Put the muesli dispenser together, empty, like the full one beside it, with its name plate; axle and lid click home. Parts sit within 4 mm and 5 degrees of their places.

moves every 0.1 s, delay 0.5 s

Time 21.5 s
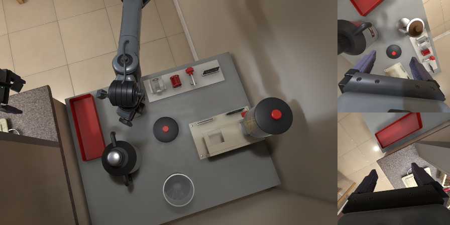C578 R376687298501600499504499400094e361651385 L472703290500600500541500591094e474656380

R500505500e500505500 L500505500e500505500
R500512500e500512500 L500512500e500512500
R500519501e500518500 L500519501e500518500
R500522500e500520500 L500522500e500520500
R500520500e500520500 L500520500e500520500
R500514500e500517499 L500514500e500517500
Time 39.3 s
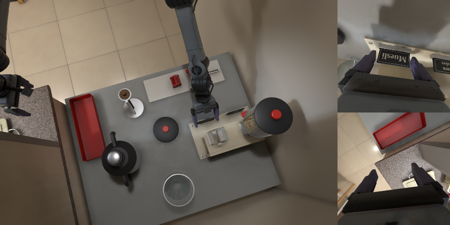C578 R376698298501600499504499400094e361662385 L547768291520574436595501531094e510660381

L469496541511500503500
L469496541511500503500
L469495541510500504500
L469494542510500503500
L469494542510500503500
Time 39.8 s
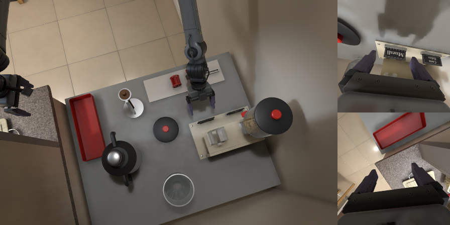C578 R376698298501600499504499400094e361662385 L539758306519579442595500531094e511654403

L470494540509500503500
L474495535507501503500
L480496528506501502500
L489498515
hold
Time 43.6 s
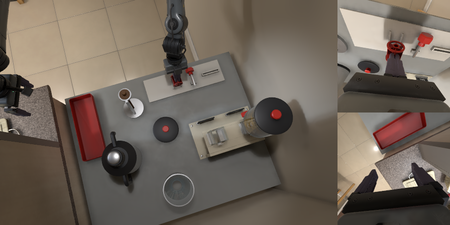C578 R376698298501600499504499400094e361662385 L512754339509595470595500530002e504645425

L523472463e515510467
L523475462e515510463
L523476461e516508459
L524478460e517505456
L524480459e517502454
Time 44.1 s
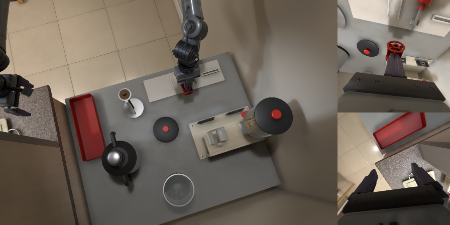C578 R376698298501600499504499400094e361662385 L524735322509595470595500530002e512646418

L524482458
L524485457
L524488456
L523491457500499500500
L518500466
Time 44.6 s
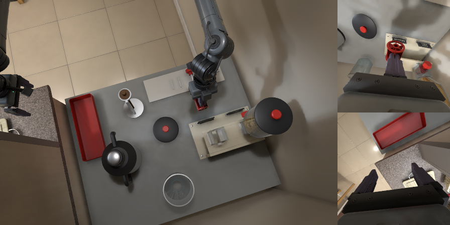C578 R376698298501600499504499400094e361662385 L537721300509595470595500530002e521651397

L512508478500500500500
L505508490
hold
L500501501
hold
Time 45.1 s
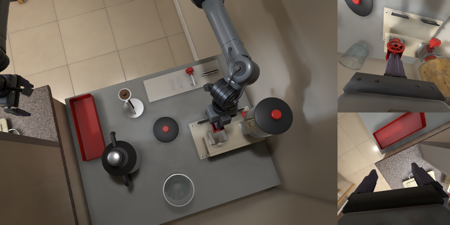C578 R376698298501600499504499400094e361662385 L550714277509595471595500531002e529648371

hold
hold
L499502500
L499505500
L500508500
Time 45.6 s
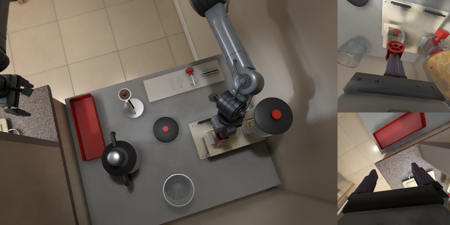C578 R376698298501600499504499400094e361662385 L554716271509595471595500531002e530646365

L500509500
L500506500
hold
hold
hold
L500510500
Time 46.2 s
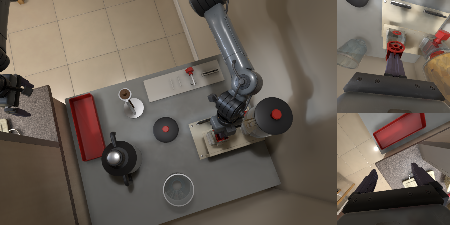C578 R376698298501600499504499400094e361662385 L553718271509595471595500531002e530647365

L500520500
L500527500
L500529500
L500524500
L500517500
L500509501
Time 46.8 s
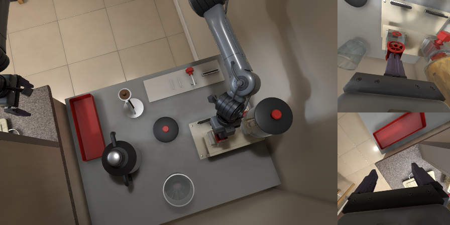C578 R376698298501600499504499400094e361662385 L554722271509595471595500531002e530647365

hold
hold
L500501500500500500513
hold
hold
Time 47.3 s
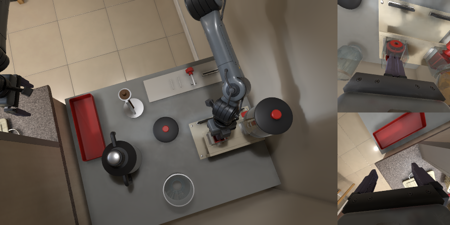C578 R376698298501600499504499400094e361662385 L554735271509595471595500531002e527648363

hold
hold
hold
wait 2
L500492500
L500478500
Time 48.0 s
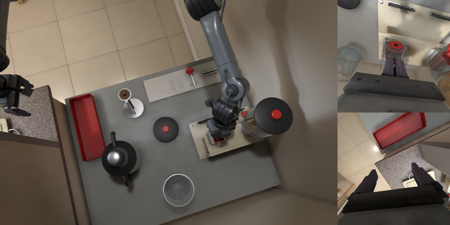C578 R376698298501600499504499400094e361662385 L554736271509595471595500531015e527648363

L498473507
L495478518499500499500
L491491531497500499500
L488507541496500499500
L487516547495500499500
L486518548495500499500
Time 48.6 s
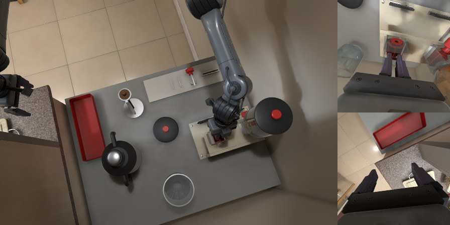C578 R376698298501600499504499400094e361662385 L553729271509595470595500531015e528648364

L486517548495500499500
L486517548495500498500
L486518548496500498500
L486518547496500499500
L487517547495500499500
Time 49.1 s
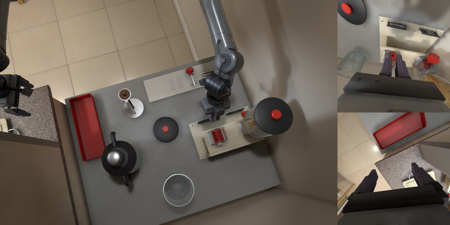C578 R376698298501600499504499400094e361662385 L548730291511593464595500531015e527649387

L487517548495500498500
L486517548495500498500
L486516546495500499500
L487517547495500499500
L487517548495500498500
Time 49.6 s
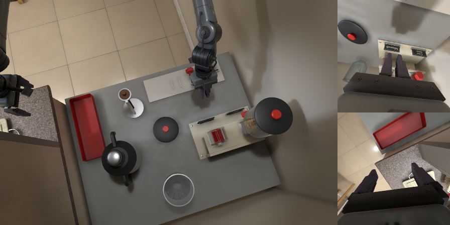C578 R376698298501600499504499400094e361662385 L540739317514589457595500531015e518645414

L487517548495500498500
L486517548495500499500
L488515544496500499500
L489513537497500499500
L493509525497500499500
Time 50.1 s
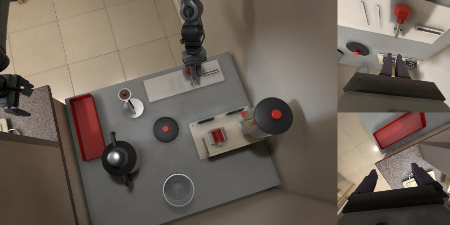C578 R376698298501600499504499400094e361662385 L532748344517584448595500531015e505639432

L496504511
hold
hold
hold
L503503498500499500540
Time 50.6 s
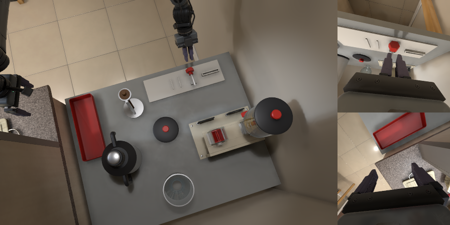C578 R376698298501600499504499400094e361662385 L526756367519579442595500531015e494635440

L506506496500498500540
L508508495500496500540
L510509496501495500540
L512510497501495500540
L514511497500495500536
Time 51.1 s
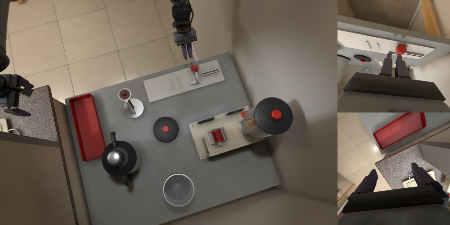C578 R376698298501600499504499400094e361662385 L525757368519579441595500531015e493635440

L510511495500496500500
L506511493500497500500
L504510493
L504509494
L504508495
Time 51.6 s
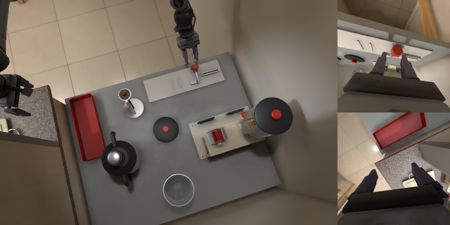C578 R376698298501600499504499400094e361662385 L531762366523579443592500538048e493639436

L503507495
L502507495
L502507495
L502506495
L501505496
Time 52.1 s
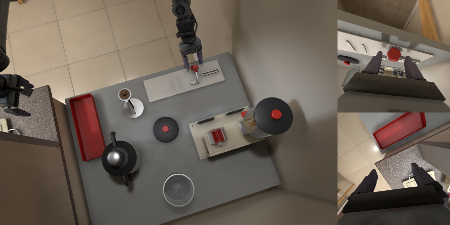C578 R376698298501600499504499400094e361662385 L534768363525579444591500541062e494645430

hold
L500501500
hold
hold
L499500500503503501500
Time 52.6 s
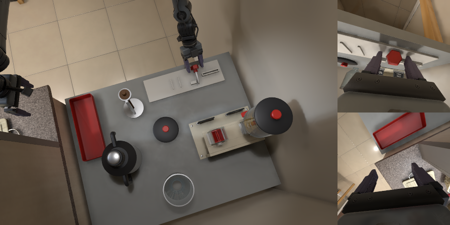C578 R376698298501600499504499400094e361662385 L535771360525579444591500541062e495648426

L499500500506506502500
L500500500509508503500
L500500501510509504500
L499500501508507503500
L499500501506505502500
hold
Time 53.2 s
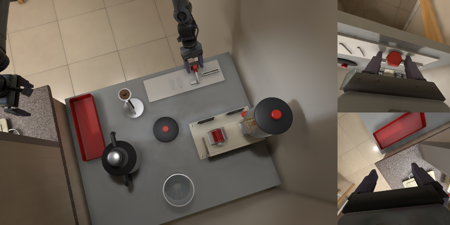C578 R376698298501600499504499400094e361662385 L535772360524580445592500540062e496648425

L501500500501501500500
L500500500
hold
L500500500500500500460
L500500500500500500460
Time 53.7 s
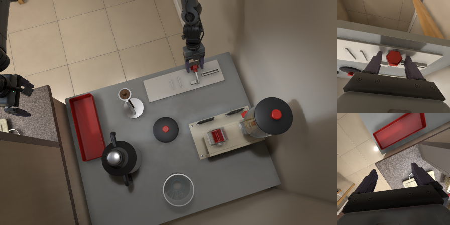C578 R376698298501600499504499400094e361662385 L535772360513588455596500527062e505645425

L500500500500500500460
hold
L500500500500500500460
L500500500500500500460
L500500500500500500490
L500500500500500500490
L500497500500500500490
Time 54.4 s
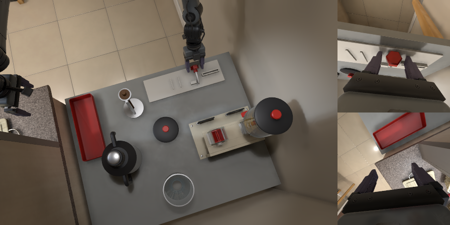C578 R376698298501600499504499400094e361662385 L535772360512589456596500526060e505645424

L500485499
L501473497
L503470485498500500500
L504472470496499500500
L505478456495499499500
L507483451495499498500
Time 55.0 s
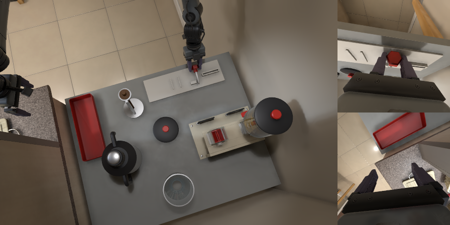C578 R376698298501600499504499400094e361662385 L535771360512589456596500526040e505645425

L508484448495499498500
L507483448495499499500
L507483449496499499500
L507482450496499499500
L507481450496499499500
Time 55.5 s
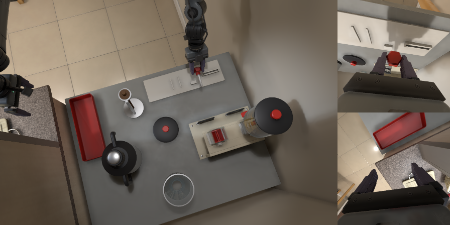C578 R376698298501600499504499400094e361662385 L536757348513587452596500527040e507641429

L507481451496499499500
L507484457497499499500
L506489467498499499500
L504495482
L501499494
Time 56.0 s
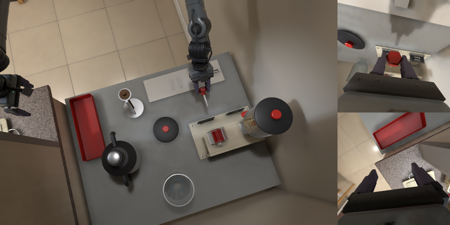C578 R376698298501600499504499400094e361662385 L541748320517582445596500529040e511647418

L500500500e504498499
hold
hold
L500500499
L501500497
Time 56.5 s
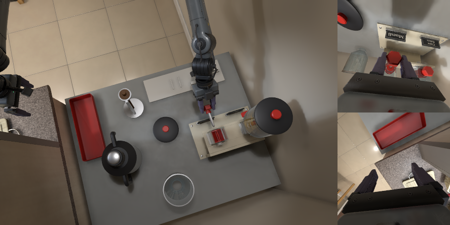C578 R376698298501600499504499400094e361662385 L544741300519579442595500531040e514651407

L503499493500501500500
L504499490
L505500486
L505500483
L506500481
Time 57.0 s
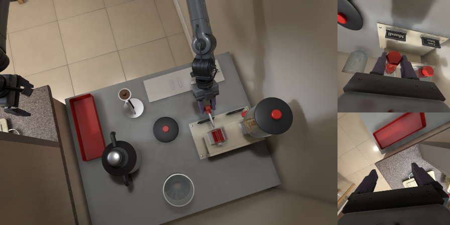C578 R376698298501600499504499400094e361662385 L544741300519579442595500531040e515651407

L506499480
L506499481
L505500483
L504500488
L502500493
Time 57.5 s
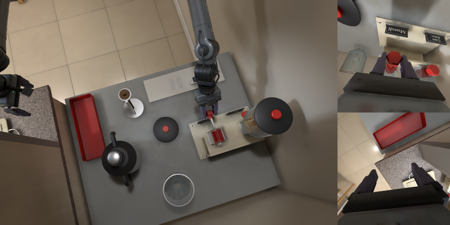C578 R376698298501600499504499400094e361662385 L546741293518579442595500530040e517652401

L501500497
hold
hold
L502499494499500500500
L503499488498500500500
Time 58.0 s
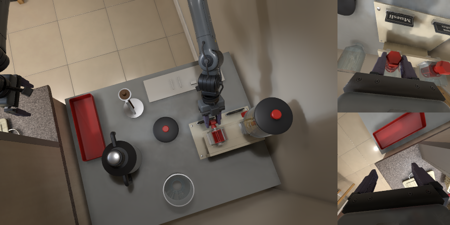C578 R376698298501600499504499400094e361662385 L549741284518579442595500530040e519654392

L504498486497500499500
L505498483
L505497483
L505497484
L503499489
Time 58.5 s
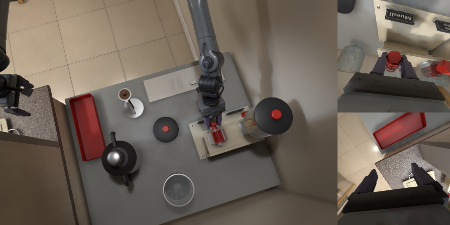C578 R376698298501600499504499400094e361662385 L550741283518579442595500530040e519654390

L501500495499500500500
L499500501
L497501506500500500500
L497502507
L498502506
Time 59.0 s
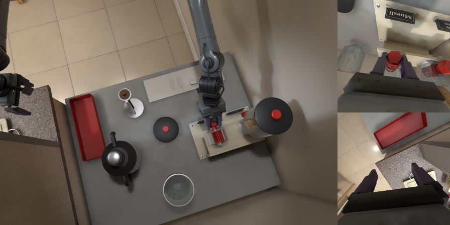C578 R376698299501600499504499400094e361662386 L550741282518579442596500530040e519654390

hold
hold
L498502506502500501540
L498502506502500501540
L498502506502500501540
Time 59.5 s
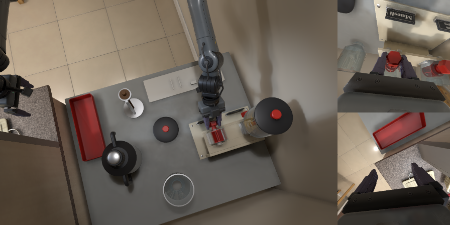C578 R376698297501600499504499400094e361662385 L549741283518578441596500530040e519654391

L499502506502500501540
L500500503501500500540
L500499499500500500530
hold
hold
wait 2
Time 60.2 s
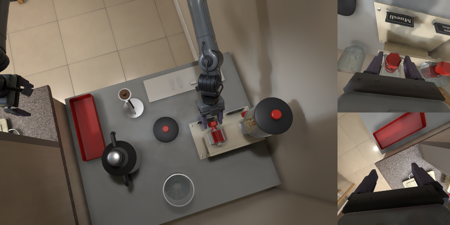C578 R376698298501600499504499400094e361662385 L549741285518579442596500530064e519654392

L499494504
L496484511
L489475508499501500500
L480470494498503500500
L473470479497505499500
L471475470497505499500
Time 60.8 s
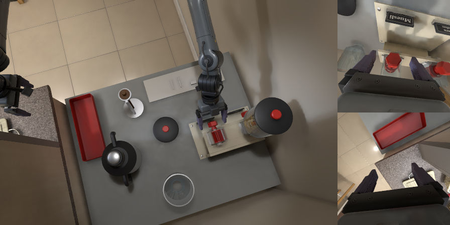C578 R376698298501600499504499400094e361662385 L549741284518579442596500530094e519654392

L469480465496505500500
L468484463496506500500
L468488462497506499500
L469492461496506499500
L469496460496506500500
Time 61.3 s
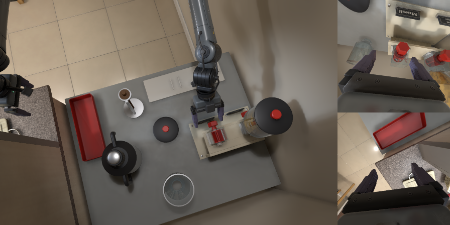C578 R376698298501600499504499400094e361662385 L541728283516578439597500526094e519652399

L469499461497506500500
L470502460497505500500
L470505459496505500500
L471508460496505499500
L472510461497505499500
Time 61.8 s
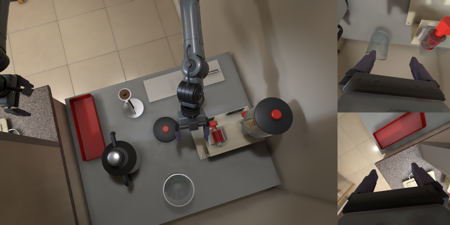C578 R376698298501600499504499400094e361662385 L524720262510573432599501515094e516656386

L474511464497505500500
L479510469497504500500
L486507481
L494503492500501500500
hold
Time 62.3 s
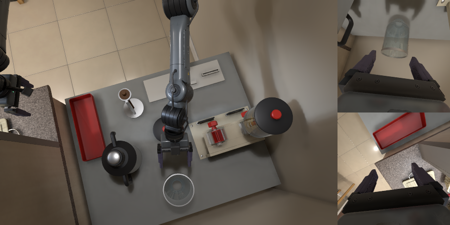C578 R376698298501600499504499400094e361662385 L507722240503568427600500505094e510660367

hold
hold
hold
L501506494
L501513487
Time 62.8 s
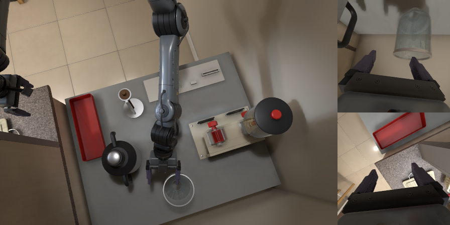C578 R376698298501600499504499400094e361662385 L497726226499566425600500499094e503659352

L501515482
L501515482
L500513485
L500511488
L500507493
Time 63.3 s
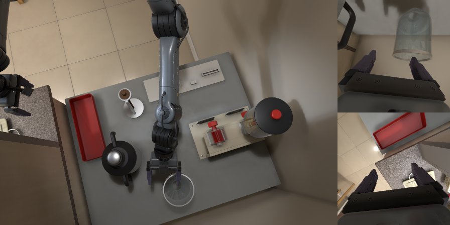C578 R376698298501600499504499400094e361662385 L498728224499566425600500499094e502659351

hold
hold
hold
L500499500500500500460
L500500500500500500460
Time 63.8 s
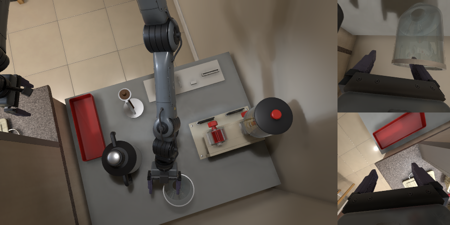C578 R376698298501600499504499400094e361662385 L498735216499566425600500499094e497655337

L500500500500500500460
hold
L500500500500500500460
L500500500500500500460
L500500500500500500460
